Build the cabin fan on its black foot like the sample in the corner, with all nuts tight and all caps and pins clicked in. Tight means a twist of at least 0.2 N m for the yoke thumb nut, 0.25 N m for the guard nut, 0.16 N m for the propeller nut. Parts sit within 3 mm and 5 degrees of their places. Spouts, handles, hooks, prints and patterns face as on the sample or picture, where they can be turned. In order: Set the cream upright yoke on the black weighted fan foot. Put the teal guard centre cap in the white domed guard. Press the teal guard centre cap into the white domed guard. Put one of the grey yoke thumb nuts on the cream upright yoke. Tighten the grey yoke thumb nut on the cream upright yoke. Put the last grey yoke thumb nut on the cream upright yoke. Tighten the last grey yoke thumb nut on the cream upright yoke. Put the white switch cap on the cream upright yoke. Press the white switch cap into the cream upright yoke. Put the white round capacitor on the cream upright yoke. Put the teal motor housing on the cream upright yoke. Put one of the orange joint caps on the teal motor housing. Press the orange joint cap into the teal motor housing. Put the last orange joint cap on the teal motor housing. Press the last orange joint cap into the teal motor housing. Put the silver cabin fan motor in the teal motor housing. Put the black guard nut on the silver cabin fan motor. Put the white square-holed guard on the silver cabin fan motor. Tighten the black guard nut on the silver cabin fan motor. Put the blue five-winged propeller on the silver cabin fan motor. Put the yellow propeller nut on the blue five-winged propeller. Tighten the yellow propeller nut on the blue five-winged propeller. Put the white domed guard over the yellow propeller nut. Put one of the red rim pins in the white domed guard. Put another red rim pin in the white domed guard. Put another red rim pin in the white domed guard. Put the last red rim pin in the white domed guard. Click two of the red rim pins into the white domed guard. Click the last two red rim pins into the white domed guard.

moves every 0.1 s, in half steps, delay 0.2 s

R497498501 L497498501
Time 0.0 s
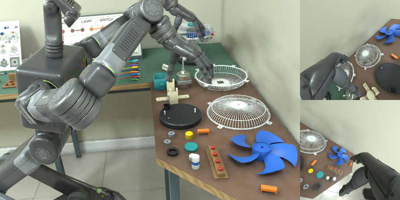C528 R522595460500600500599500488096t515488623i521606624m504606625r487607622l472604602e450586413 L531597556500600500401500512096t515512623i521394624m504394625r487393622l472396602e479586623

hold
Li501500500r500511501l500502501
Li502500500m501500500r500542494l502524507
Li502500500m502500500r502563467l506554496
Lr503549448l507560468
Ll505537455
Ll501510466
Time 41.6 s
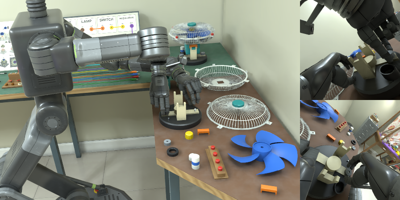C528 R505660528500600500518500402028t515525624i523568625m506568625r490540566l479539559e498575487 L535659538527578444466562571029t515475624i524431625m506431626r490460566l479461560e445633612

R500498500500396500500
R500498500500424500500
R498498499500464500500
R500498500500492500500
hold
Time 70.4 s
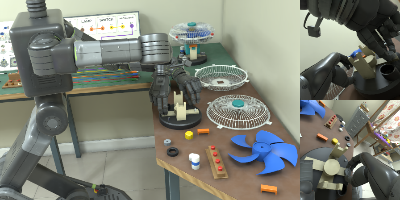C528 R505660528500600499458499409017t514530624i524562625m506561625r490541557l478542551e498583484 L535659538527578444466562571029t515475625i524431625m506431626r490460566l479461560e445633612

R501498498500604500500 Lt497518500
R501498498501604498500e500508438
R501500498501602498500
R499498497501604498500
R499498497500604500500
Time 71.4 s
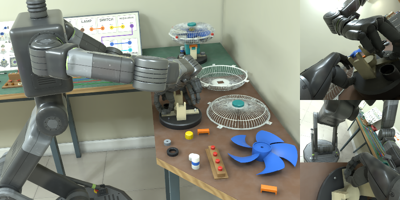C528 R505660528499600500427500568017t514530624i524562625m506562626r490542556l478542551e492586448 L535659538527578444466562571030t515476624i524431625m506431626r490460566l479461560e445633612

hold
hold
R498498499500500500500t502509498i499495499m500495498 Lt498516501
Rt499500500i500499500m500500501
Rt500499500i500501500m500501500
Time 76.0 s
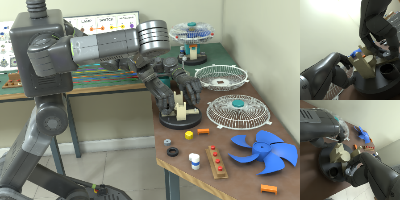C528 R505660528500600500578500438017t515530624i524562625m506562625r490540563l479539557e498571480 L535660538527578444466562571028t515474623i524431625m506431626r490460566l479461560e445633612

R501500498500542500500r500500497l500500498 Lt497516502
R500500500500580500500e501524527
R500500500500600500500t502515495i498492497m500493497r500500497l500500498
R500500500500604500500t502516495l500501498
R498500499500604500500t503518495i498491497m500492497r500501498l500501498
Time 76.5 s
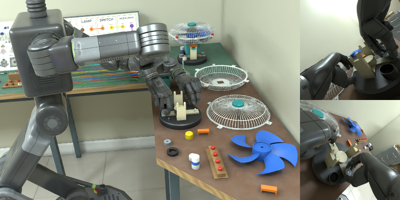C528 R505660528500600500541500409017t514530624i524561625m506562625r490540559l479540554e498575484 L535660538527578444466562571028t515474624i524431625m506431626r490460566l479461560e445633612

R498498499500604500500t503519494m500491496r500501498l500501498e499524506
R498500499500602500500e499506502 Lt497517502
R500500500500602500500r499501499l500501499
R500498500500604500500
R500498500500604500500 Lt497518501
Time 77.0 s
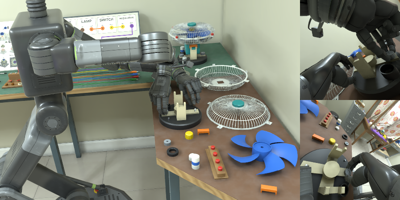C528 R505660528500600500450500413017t515530624i524562625m507562625r490541557l478541551e498581485 L535659538527578444466562571028t515474625i524431625m506431626r490460566l479461560e445633612

R501500498500602500500i499490496r500502499e502512450
R501500498500604500500 L497514501
R501498498500604500500 L497514501
R498498499501604498500
R498498499501604498500 Lt497518500
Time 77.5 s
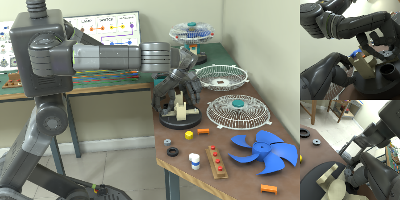C528 R505660528499600499401499490016t514530624i525561625m507562625r490543556l478542551e498585472 L535659538527578444466562571028t515474625i524431625m506431626r490460566l479461560e445633612

R499498497500604500500 Lt497518500
R501498498502604501500
R498498499501596498500 Lt497518501
R498498499501562498500
hold
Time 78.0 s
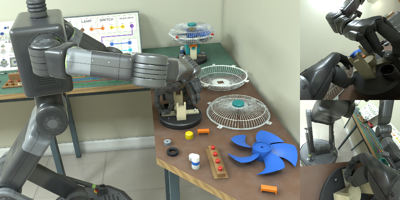C528 R505660528499600500432500574016t514530624i525561625m507562625r490543556l478542551e493584449 L535659538527578444466562571030t515476624i524431625m506431626r490460566l479461560e445633612

R500498500500504500500 Lt498517501
hold
Rt505518494m499490496
Rt502509498i499495499m499495498
Rt499500500i500499500m501500500 Lt498516501
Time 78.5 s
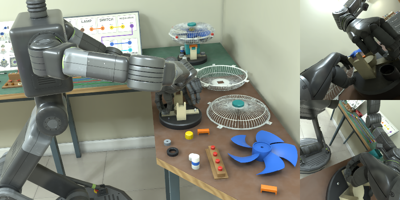C528 R505660528499600500441499581016t514530624i525561625m507562625r490543556l478542551e492584446 L535659538527578444466562571030t515476624i524431625m506431626r490460566l479461560e445633612

Rt499499500i500501500m500501500
Rt500499500i500501500m500501500
Rt500498500i500502500m500502500
Rt500497500i500502500m500502500
Ri500502500m500503500
Rt500499500
Ri499502500r500499502l500500502 Lt498516502
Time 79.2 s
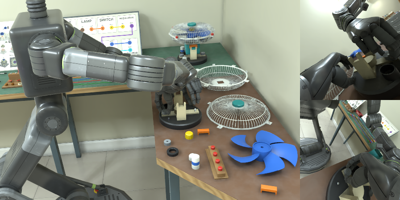C528 R505660528499600500441499580025t514526624i525566625m507567625r490543556l478542551e492583446 L535659538527578444466562571029t515475624i524431625m506431626r490460566l479461560e445633612

Rt501499500i499502500m500501500r500498506l500499503
R497500501500476500500r500498504l501498506
R497500501501436498500r500497504l500499504 Lt498516501
R499500502500408500500i500501500r500498504l500500503
R500498504500398500500l500500502
R499498502500396500500
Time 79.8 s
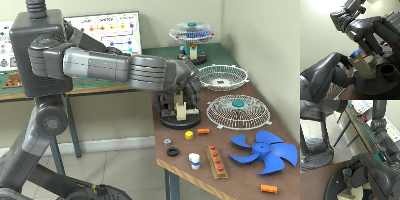C528 R505660528500600501420500560028t515525624i524568625m507568625r490540562l478540557e495585455 L535659538527578444466562571029t515475624i524431625m506431626r490460566l479461560e445633612

R499498502500396500500r500501502
R498498499498396499500l501500501
R497498501498394499500
R499498502498396499500l500499501
R500498500498396499500l500499501e498476555
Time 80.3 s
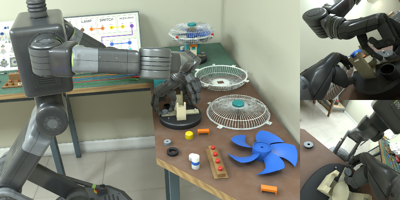C528 R505660528499600501404500471028t515525624i524568626m507568625r490540565l479540559e498586476 L535659538527578444466562571029t515475624i524431625m506431626r490460566l479461560e445633612

R498498499498396499500
R498498499500396500500
R498500499500396500500 Lt497517501
R500498500500396500500
R499498502500396500500
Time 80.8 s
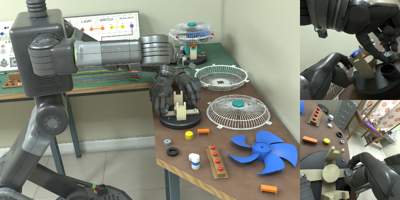C528 R505661528500600500468500405028t515525624i524568626m507568625r490540566l479539560e498580486 L535659538527578444466562571029t515475624i524431625m506431626r490460566l479461560e445633612

R500498500500398500500
R498498499500398500500
R498498499500396500500e499460473
R498498499500418500500
R498498499500460500500
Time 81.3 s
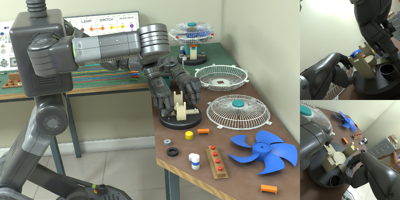C528 R505660528500600500558500419028t515525624i524568626m507568625r490540566l479539560e498571482 L535659538527578444466562570029t515475624i524431625m506431626r490460566l479461560e445633612

hold
R500500500500500500500
hold
Rt500502500i500497500m500497500 Lt498517501
Rt500504500i500494500m500495500
hold
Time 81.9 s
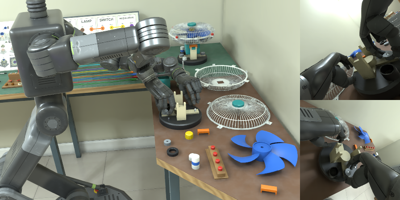C528 R505660528500600499579500438028t515525624i524568626m507568625r490540566l479539560e498569481 L535659538527578444466562571029t515475624i524431625m506431626r490460566l479461560e445633612

Rt500504500i500494500m500495500
Rt500499500i500499500m500495500
Rt501503499i499497499m499499499
Rt501511497i498494498m499496498r500500498l500500498 Lt498518501
Rt502515496i499492497m499495497r500500497l501500497
Rr500500497
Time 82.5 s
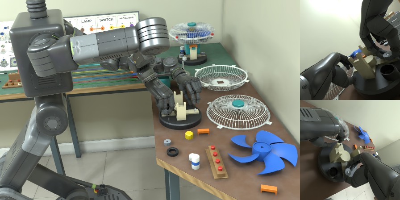C528 R505660528500600499578500438019t515528624i524562626m506562625r490540565l478539559e498569481 L535659538527578444466562571029t515475624i524431625m506431626r490460566l479461560e445633612

Rt501513497i499492498m500495498r500500497l501501497
R500498500501506498500r500500497
R500498500501538498500t501514496r500500497l500500498 Lt498518500
R500498500500574500500m500495498r500500497l500500498
R500498500499594502500
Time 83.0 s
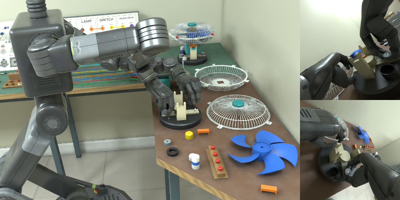C528 R505660528501600500571499430017t514529624i524562626m506562625r490540560l479540555e498570482 L535659538527578444466562571029t515475624i524431625m506431626r490460566l479461560e445633612

R500498500500596500500t504514496r500501498l500501498 Lt498517501
R500500500500596500500t504516495i498492497m500493497r500501498l500501498e499528515
R498498499500594500500t505518495i498491497m500492497 Lt498517502
R500498500500596500500t505519494i498490497r499501499l500501499
R500498500500596500500l500501499 Lt498516502
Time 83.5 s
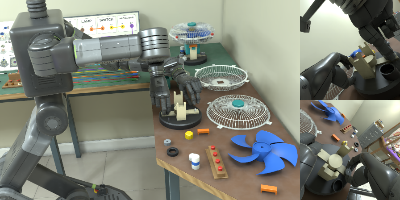C528 R505660528500600500494500400017t513530624i524561625m506562625r490541557l478541552e498579486 L535660538527578444466562571029t515475623i524431625m506431626r490460566l479461560e445633612

R500498500500594500500r500502499
R499498497500590500500
R499498497500574500500
R500498500500556500500
R500498500501548498500
